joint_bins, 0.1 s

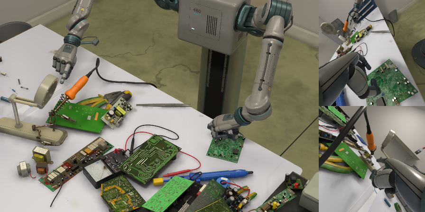R joints 160 57 -1 106 97 4 -172, 610 -356 804, 38 -3 -92, 87 35 35, 0, tips 23 72 99, 25 132 101, 5 29 75, -8 26 69, -18 29 64. L joints 137 24 -8 83 49 -73 -97, 549 290 757, 0 -1 -100, -19 98 -1, 13, tips 17 -25 104, 17 -70 106, 6 -36 87, -9 -31 78, -18 -32 70. Torso joints 607. Camera 1814 751 2033, -66 -38 -65, -50 86 1

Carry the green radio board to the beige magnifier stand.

128 128 128 128 128 128 128 0 128 128 128 128 128 128 128 128 128 128 128 128 128 128 128 126 130 128 125 128 126 128 35 128 128 128 128 128 128 128 128 128 128 128 128 128 128 128 128
